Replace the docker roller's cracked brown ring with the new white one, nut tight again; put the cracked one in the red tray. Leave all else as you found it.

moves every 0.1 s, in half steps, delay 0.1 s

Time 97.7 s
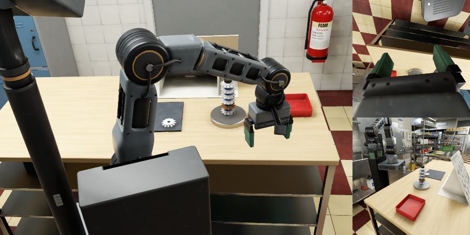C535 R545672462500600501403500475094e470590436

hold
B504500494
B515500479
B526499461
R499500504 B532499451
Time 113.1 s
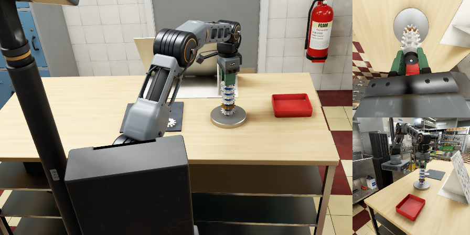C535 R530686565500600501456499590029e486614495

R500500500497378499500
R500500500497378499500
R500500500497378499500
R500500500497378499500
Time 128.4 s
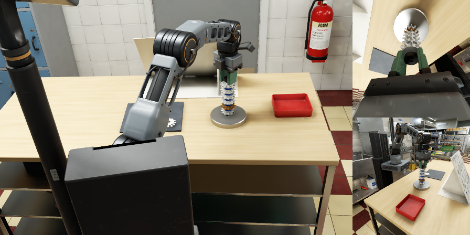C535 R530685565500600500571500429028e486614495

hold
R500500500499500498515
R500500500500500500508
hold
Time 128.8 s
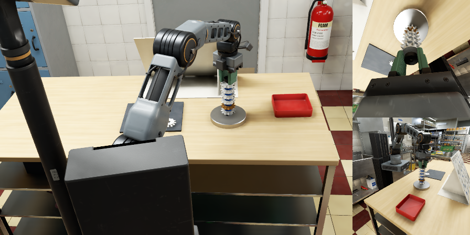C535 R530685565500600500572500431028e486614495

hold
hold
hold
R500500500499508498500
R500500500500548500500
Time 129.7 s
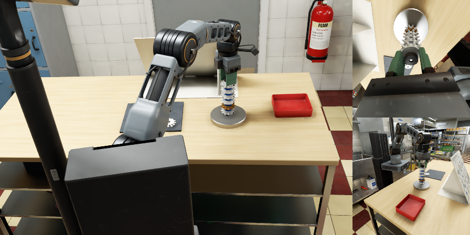C535 R530685565500600500516500401036e486614495

R500500500502620499500
R500498500500620500500
R500498500500620500500
R500500500500618500500
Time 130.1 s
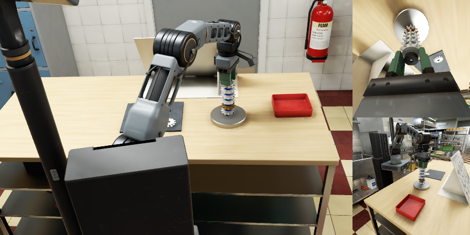C535 R530685565500600500436500423036e486614495

R500500500500618500500
R500500500500620500500
R500500500502620499500
R500500500502620499500
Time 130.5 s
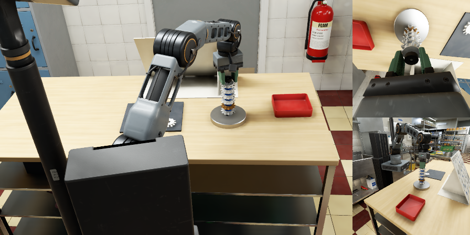C535 R530685565500600500400500499036e486614495

R500500500500618500500
R500500500500618500500
R500500500500620500500
R500500500502620499500
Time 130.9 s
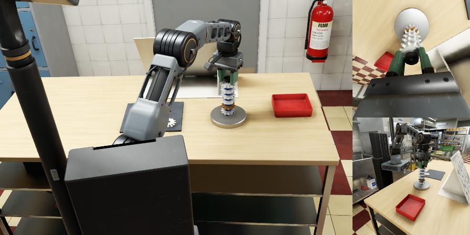C535 R530685565500600500433500574036e486614495

R500500500502620499500
R500500500500618500500
R500500500500618500500
R500500500500620500500
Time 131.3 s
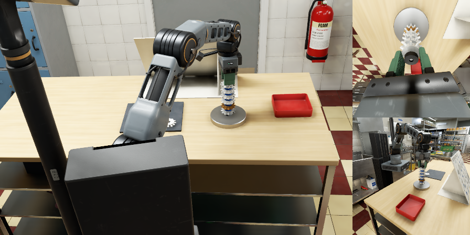C535 R530685565500600500512500599036e486614495

R500500500502612499500
R500500500502572499500
hold
R500500500500504500500
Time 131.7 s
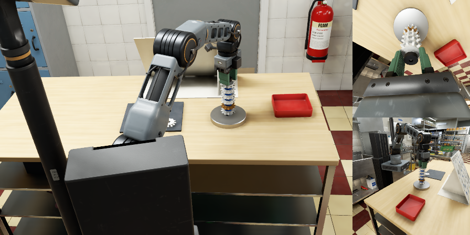C535 R530685565500600500569500572036e486614495

hold
R500500500500500500483
hold
hold
hold
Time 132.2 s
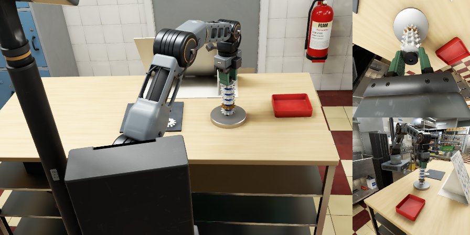C535 R530685565500600500570500572029e486614495

hold
hold
R500500500500492500500
R500500500500452500500
R500498500500408500500
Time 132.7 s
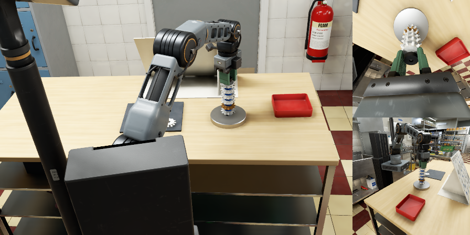C535 R530685565500600500566500575029e486614495

R500498500498386501500
R500498500498382501500
R500498500498380501500
R500498500498380501500
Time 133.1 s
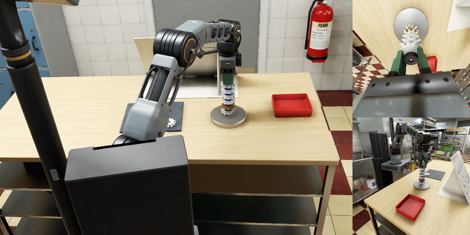C535 R530685565500600500491500600029e486614495

R500498500498380501500
R500500500497380499500
R500500500497380499500
R499500498497380499500
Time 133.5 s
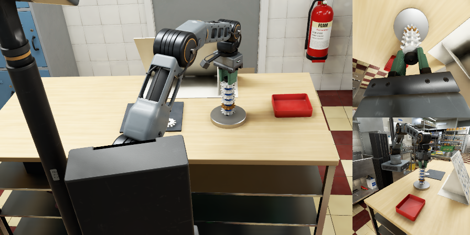C535 R530685565500600501425499567029e486614495

R499500498497382499500
R499500498497382499500
R502500499499380498500
R502498499499380498500
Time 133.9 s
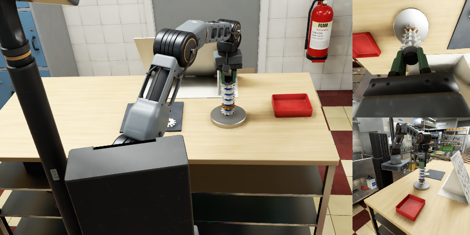C535 R530685565500600500403500477029e486614495

R502498499499380498500
R502498499500380500500
R502498499500382500500
R502498499499382498500
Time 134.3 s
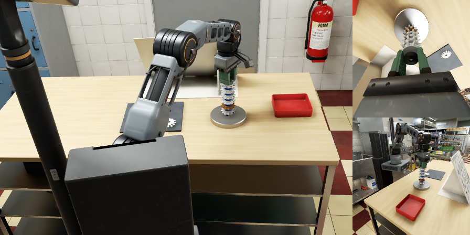C535 R530685565500600500454500411029e486614495

R502498499499380498500
R502498499500380500500
R502498499498380501500
R502498499497388499500
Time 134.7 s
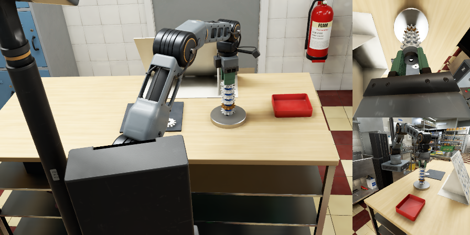C535 R530685565500600500537500407029e486614495

R500498500499428498500
R500496500500472500500
hold
hold
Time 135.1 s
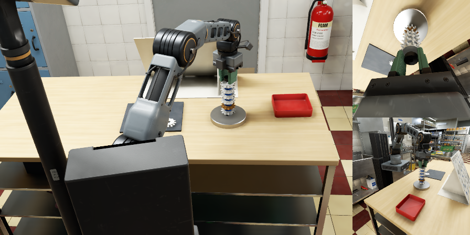C535 R530684565500600500572500431029e486614495

R500500500
hold
R500496500
R498478501
R495460502
R474460509500498500500
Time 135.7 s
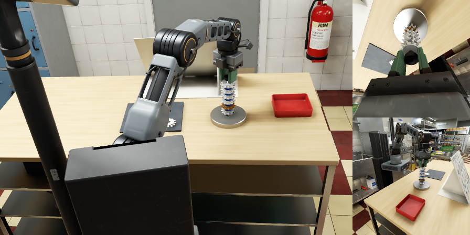C535 R530681565500600500572500431029e486613494

R450474520500496500500
R423492529500494500500
R406508535500494500500
R402526536500494500500
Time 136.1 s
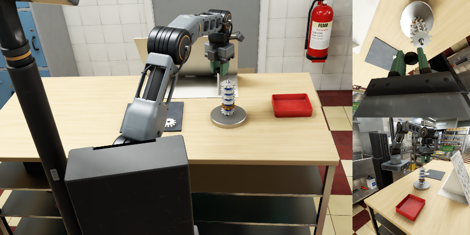C535 R518677570500600500574500433029e479611495

R408546534500494500500
R420564531501494502500
R427574528501494502500
R429580527501494502500
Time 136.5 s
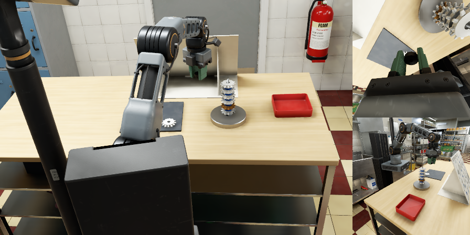C535 R499688577500600500577500436029e473613500

R430580529502494499500
R429580527
R432580525500496500500
R446584522501496502500
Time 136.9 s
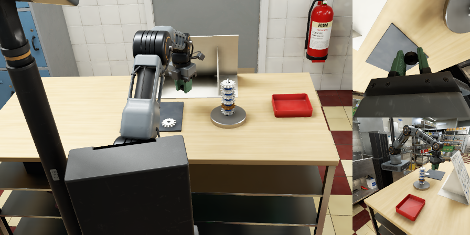C535 R484704582500600500579499439029e468620507

R462588517501496502500
R479576507
R493556503
R500532500
